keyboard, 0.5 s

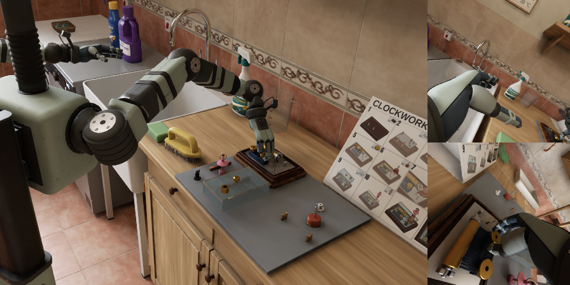R 179 689 1102, 0 100 0, 33 0 -94, 25, tips 12 22 104, 21 59 105, 5 59 106, -9 36 47. L -342 491 1415, 93 15 -33, -33 0 -94, 81, tips 13 10 103, 18 -89 104, 3 -89 105, -11 -90 102. Base. Camera 761, 2 51 86, 100 -3 0

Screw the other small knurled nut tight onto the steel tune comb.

R> s1 q18 z4 middle 0 1 -1 ring 1 -2 6
